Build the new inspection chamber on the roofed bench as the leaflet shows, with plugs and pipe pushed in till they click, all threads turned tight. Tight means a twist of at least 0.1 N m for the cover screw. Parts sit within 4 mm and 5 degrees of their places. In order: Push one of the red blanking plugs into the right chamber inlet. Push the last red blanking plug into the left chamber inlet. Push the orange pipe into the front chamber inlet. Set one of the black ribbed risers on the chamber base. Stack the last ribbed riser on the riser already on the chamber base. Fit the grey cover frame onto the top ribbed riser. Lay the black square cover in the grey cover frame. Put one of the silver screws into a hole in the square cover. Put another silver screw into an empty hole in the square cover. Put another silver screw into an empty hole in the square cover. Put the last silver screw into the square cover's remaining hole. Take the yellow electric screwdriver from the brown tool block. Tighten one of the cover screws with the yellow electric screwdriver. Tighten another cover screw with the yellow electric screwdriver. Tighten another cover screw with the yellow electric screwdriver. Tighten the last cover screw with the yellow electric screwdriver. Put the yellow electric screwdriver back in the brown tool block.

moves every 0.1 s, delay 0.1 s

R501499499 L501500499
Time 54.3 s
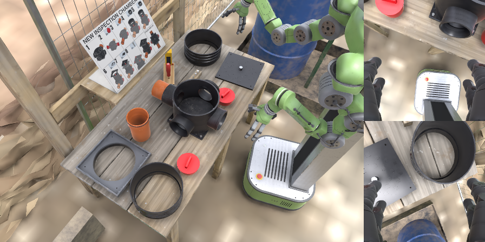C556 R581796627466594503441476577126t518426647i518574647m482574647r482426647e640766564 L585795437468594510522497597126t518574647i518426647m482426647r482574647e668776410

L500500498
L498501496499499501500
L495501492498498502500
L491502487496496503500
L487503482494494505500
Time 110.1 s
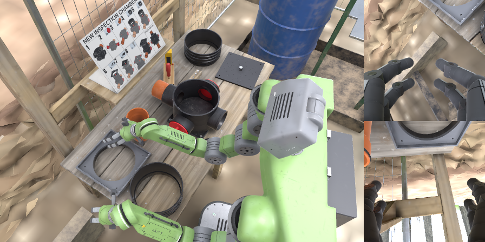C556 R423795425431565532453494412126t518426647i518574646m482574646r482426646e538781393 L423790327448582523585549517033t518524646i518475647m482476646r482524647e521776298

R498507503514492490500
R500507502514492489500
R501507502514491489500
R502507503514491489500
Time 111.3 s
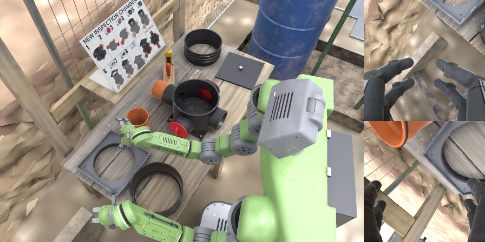C556 R426805429448570549502558418126t518426647i518574646m482574646r482426646e533780391 L423790327448582523585549517033t518524646i518475647m482476646r482524647e521776298

R509507503512491488500
R508506503512491488500
R508507503512491487500
R509507503512491487500
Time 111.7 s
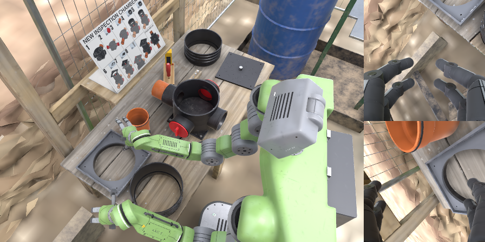C556 R430808431454570555523569431126t518426647i518574646m482574646r482426646e534780391 L423790327448582523585549517033t518524646i518475647m482476646r482524647e521776298

R509507503511491487500
R509507504511491487500
R508507504511491487500
R509507503510491487500
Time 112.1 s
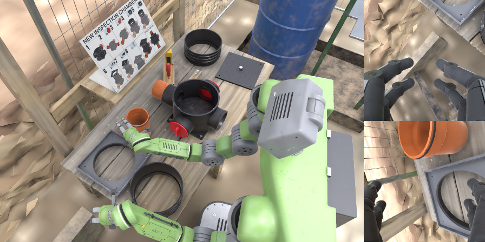C556 R433811433459569560545572448126t518426647i518574646m482574646r482426646e535781390 L423790327448582523585549517033t518524646i518475647m482476646r482524647e521776298

R509507503510491487500
R509507503511490486500
R508507503511490486500
R508507503510491487500
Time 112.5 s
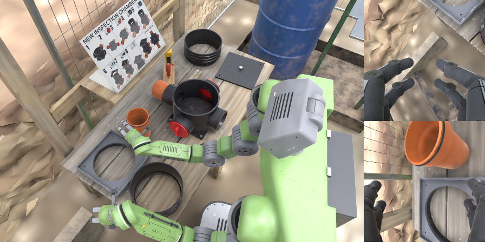C556 R437815434464567565565568466126t518426647i518574646m482574646r482426646e536782389 L423790327448582523585549517033t518524646i518475647m482476646r482524647e521776298

R508507504510492487500
R509507504510491486500
R509507503510491486500
R509507503510491486500
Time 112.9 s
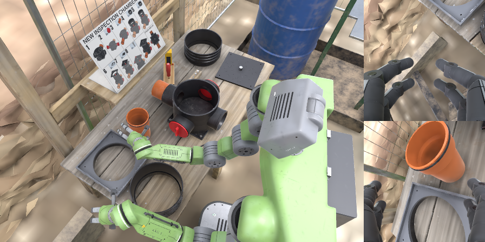C556 R440818436468563570581557485126t518426647i518574646m482574646r482426646e537782389 L423790327448582523585549517033t518524646i518475647m482476646r482524647e521776298

R509507504510492486500
R509507504510492485500
R508507503510491485500
R508507503509491486500
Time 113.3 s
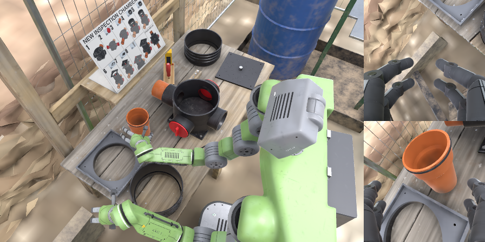C556 R443821438472559576592539503126t518426647i518574646m482574646r482426646e538783388 L423790327448582523585549517033t518524646i518475647m482476646r482524647e521776298

R509507503509492486500
R509507503509492486500
R508507503509492486500
R507507504508493487500
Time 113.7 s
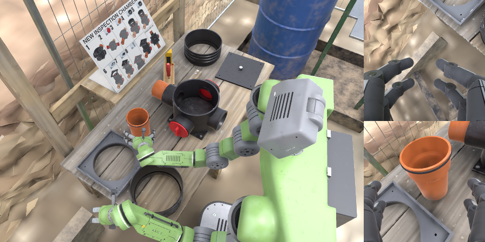C556 R446824439474555580597518519126t518426647i518574646m482574646r482426646e540784388 L423790327448582523585549517033t518524646i518475647m482476646r482524647e521776298

R504508508507494490500
R501510513505496494500
R499510516503498497500
R498508515501499499500
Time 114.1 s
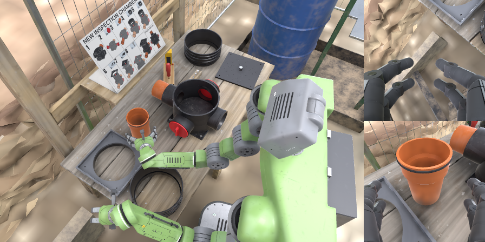C556 R448828442475550583596501528126t518426647i518574646m482574646r482426646e540784388 L423790327448582523585549517033t518524646i518475647m482476646r482524647e521776298

R499505509
R500501503
hold
hold
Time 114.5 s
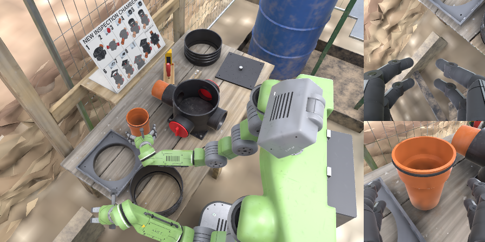C556 R447830446475550583596499529126t518426647i518574646m482574646r482426646e538784390 L423790327448582523585549517033t518524646i518475647m482476646r482524647e521776298

R499504507
R496508514
R495511519
R495511519
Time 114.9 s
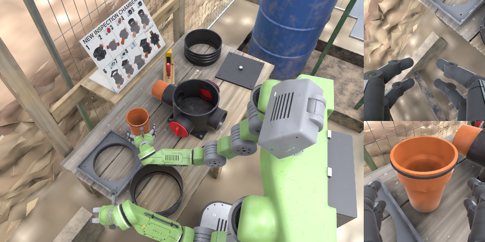C556 R446832449475550583596499529126t518426647i518574646m482574646r482426646e537783391 L423789327448582523585549517033t518524646i518475647m482476646r482524647e521776298

R495511520
R495510520
R496510520
R496511519
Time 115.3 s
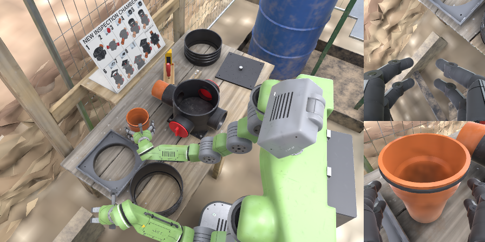C556 R444837458475550583596500529126t518426647i518574646m482574646r482426646e532781394 L423790327448582523585549517033t518524646i518475647m482476646r482524647e521776298

R496510517
R496507513
R499504507
hold
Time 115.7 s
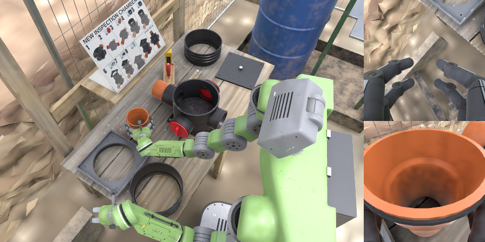C556 R442841465475550583596499529126t518426647i518574646m482574646r482426646e526777398 L423790327448582523585549517033t518524646i518475647m482476646r482524647e521776298

hold
R501499500i500496500m500496500r500503500
Ri500490500m500491500r500509500
R501499500i500487500m500487500r500512500
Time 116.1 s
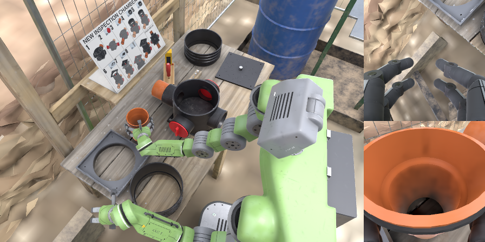C556 R441841465475550583596500529126t518426647i518573646m482573646r482427647e525777398 L423789327448582523585549517033t518524646i518475647m482476646r482524647e521776298

Ri500495501m500488500r500511500
Ri500504500m500488500r500511500
Rt500510503i500486502m500489502r500510502
Rt500529505i500454499m500464500r500536500
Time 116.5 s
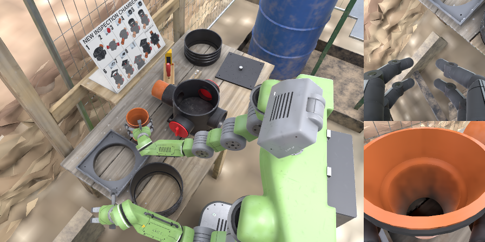C556 R441841466475550583596500529124t518426647i518566647m482560646r482440647e525777398 L423790327448582523585549517033t518524646i518475647m482476646r482524647e521776298

Rt500546503i500431487m500439490r500561490
Rt501548501i500431483m500432483r500570483
Ri500431483m500432483r500570483
R501497500t501542501i500432484m500431482r500570482
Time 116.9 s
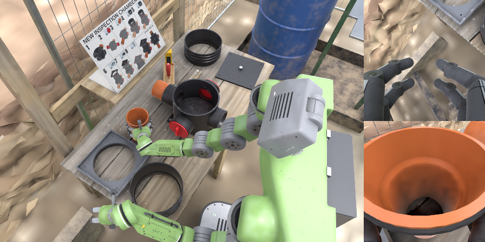C556 R441841466475550583596499529105t517438649i518559647m482557647r482442647e525777398 L423790327448582523585549517033t518524646i518475647m482476646r482524647e521776298

R502489499
R502480500499501501500
R504474499498503503500
R508474499496505504500
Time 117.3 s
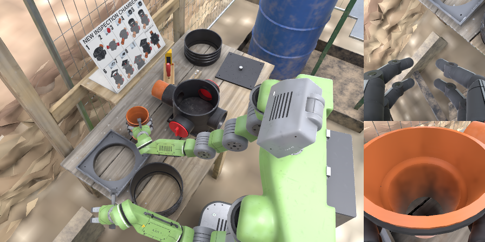C556 R442837466476551583596501528107t517436649i518559647m482558647r482442647e528778398 L423790327448582523585549517033t518524646i518475647m482476646r482524647e521776298

R512477499494507506500
R515479500492510508500
R517481500491512509500
R518480499491513510500
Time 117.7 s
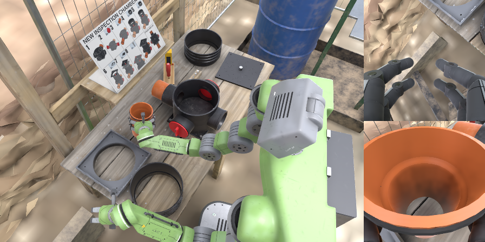C556 R447828465480557580598512516107t517436649i518559647m482558647r482442647e533781397 L423790327448582523585549517033t518524646i518475647m482476646r482524647e521776298

R518480499490513510500e508504501
R518480499490513510500e507504502
R517480500490513510500e505502503
R517480500490513510500e504499503
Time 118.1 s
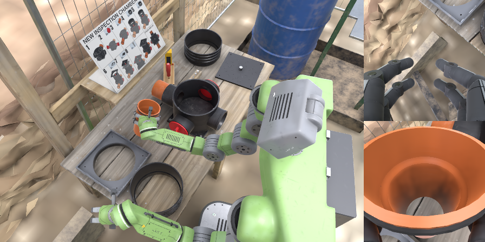C556 R454821465485565574596527496107t517436649i518559647m482558647r482442647e538782397 L423790327448582523585549517033t518524646i518475647m482476646r482524647e521777298

R517481500489513510500e505498504
R517482500489514510500e504498504
R517482499490514510500e503498504
R517482500490514510500e504498505
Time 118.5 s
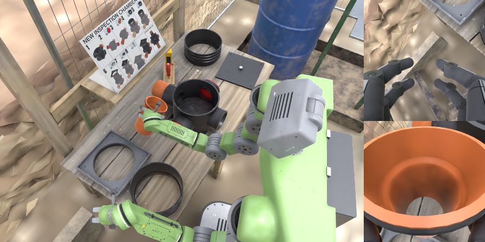C556 R461814464488574566589538473107t517436649i518559647m482558647r482442647e541782398 L423789327448582523585549517033t518524646i518475647m482476646r482524647e521777298

R516481500490513510500t502542501i499431484m499431482r499569482e503498505
R517482500489513510500e502498506
R517482500489513510500
R517482500489514510500
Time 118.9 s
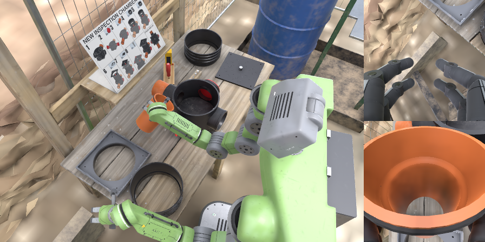C556 R468807464487582556576545452107t517436649i518559647m482558647r482442647e543782400 L423790327448582523585549517033t518524646i518475647m482476646r482524647e521776298

R517482499490514510500
R517481500490513510500
R518482500489513510500
R517482500489513510500
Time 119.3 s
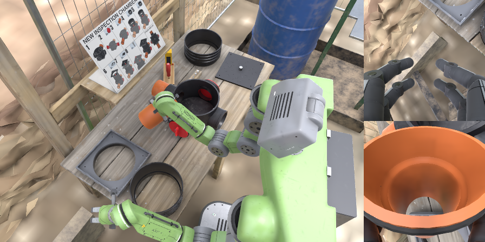C556 R475800464485587546558546433106t518436649i518559647m482558647r482442647e545781402 L423790327448582523585549517033t518524646i518475647m482476646r482524647e521776298

R518481499489513510500
R518481499490513510500
R519481499490513510500
R518481497489513510500
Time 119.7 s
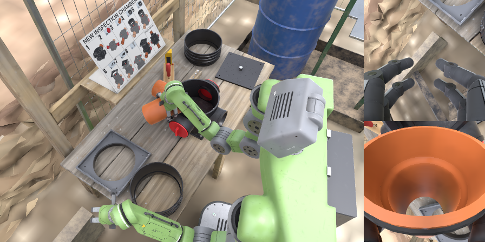C556 R482793463479591536538541417106t518436649i518559647m482558647r482442647e548779404 L423790327448582523585549517033t518524646i518475647m482476646r482524647e521776298

R518481496489513510500
R518482494489513510500
R518483493489513510500
R517483491490513510500
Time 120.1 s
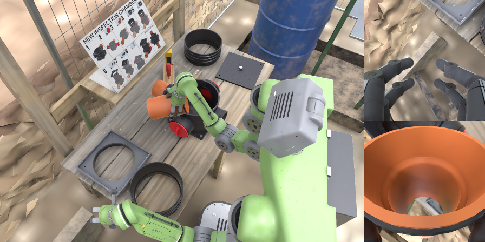C556 R489786461471592526516531406106t518436649i518559647m482558647r482442647e552775404 L423790327448582523585549517033t518524646i518475647m482476646r482524647e521776298

R516483490490513510500
R516483488489513510500t502541501i499431483m499431482r499570482
R515484487489512510500
R515485486490512510500
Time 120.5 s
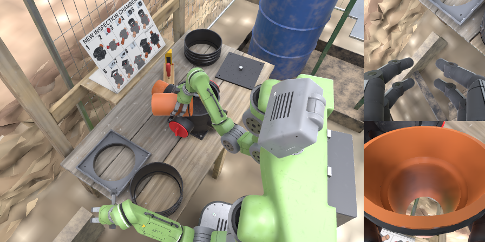C556 R495780457462591519494517402106t518436649i518559647m482557647r482442647e559772402 L423789327448582523585549517033t518524646i518475647m482476646r482524647e521776298

R513486486491511509500
R511488487492510508500
R508491490494507506500t501540501i499431484m499430482r499570482
R506494493496505504500
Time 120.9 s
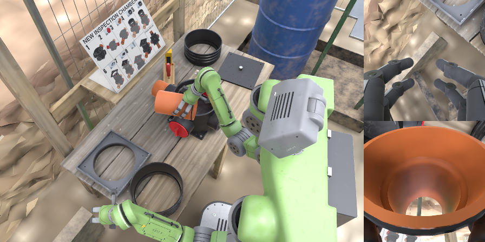C556 R499775451453587514477503403106t518437649i518559647m482557647r482442647e565770397 L423789327448582523585549517033t518524646i518475647m482476646r482524647e521776298

hold
R502498499499501501500
Ri499431483m499431482r499570482
R501499499i499431483m499431482r499570482
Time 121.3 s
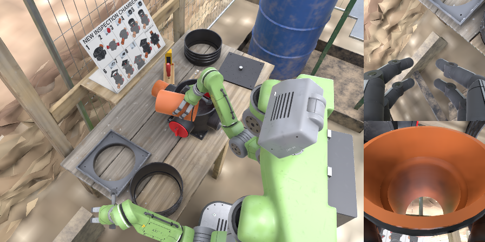C556 R500774450452587513474500404106t518437648i518559647m482557647r482442647e566769395 L423790327448582523585549517033t518524646i518475647m482476646r482524647e521776298

Ri499431483m499430482r499570482 B499499499
Ri499431483m499430482r499570482 B493499495
Ri499431483m499430482r499570482 B482498487
Ri499431483m499430482r499570482 B468497476
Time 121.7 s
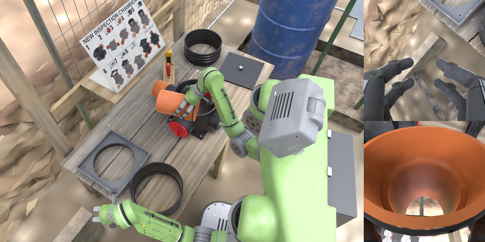C556 R502774451452587513473500404106t518437648i518559647m482557647r482442647e568769395 L424790329448582523586549516033t518524646i518475647m482476646r482524647e522776298

Ri499431483m499430482r499570482 B455496467
Ri499431483m499430482r499570482 B445496460
Ri499431483m499430482r499570482 B438495455
Ri499431483m499430482r499570482 B435495453
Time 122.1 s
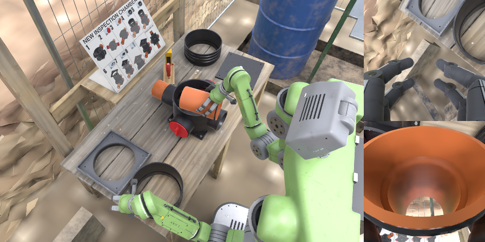C556 R534774454453587518463500407106t518437648i518559647m482557647r482442647e590769392 L444789340450582529587550508033t518524646i518475647m482476646r482524647e536776300

Ri499431483m499430482r499570482 B435495453
Ri499431483m499430482r499570482 B438496454
Ri499431483m499430482r499570482 B444496458
Ri499431484m499430482r499570482 B453497465
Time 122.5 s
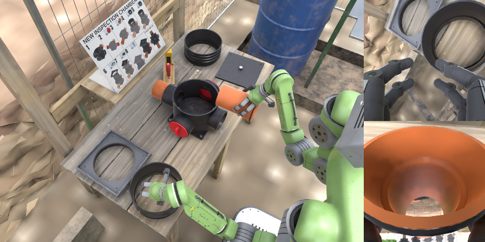C556 R577774453456587524451500413106t518437648i518559647m482557647r482442647e624769385 L472789353455582535587550496033t518524646i518475647m482476646r482524647e557776300

Ri499431484m499430482r499570482 B464497473
Ri499431484m499430482r499570482 B477498483
Rt502539501i498431483m499430481r499570482 B490499492
Ri498431483m499430481r498570482
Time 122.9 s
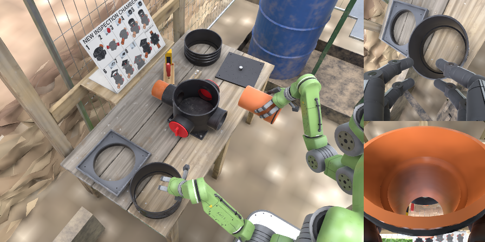C556 R599773449457586527445500416106t518437648i518559647m482557647r482442647e643769378 L488789357457582538586550490033t518524646i518475647m482476646r482524647e570776299

Ri498431484m498430482r498570482
Ri498431484m498430482r498570482
Ri498431484m498430482r498570482
Ri498431484m498430482r498570482
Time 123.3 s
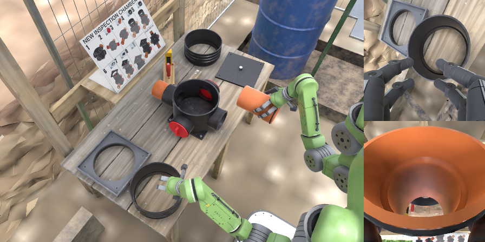C556 R597774450458587527445500416106t518437648i518559647m482557647r482442647e644769378 L485790358458582538587549490033t518524646i518475647m482476646r482524647e570776299

Ri498431484m498430482r498570482
Ri498431484m498430482r498571482
Ri498431484m498430482r498571482
Ri498431484m498430482r498571482
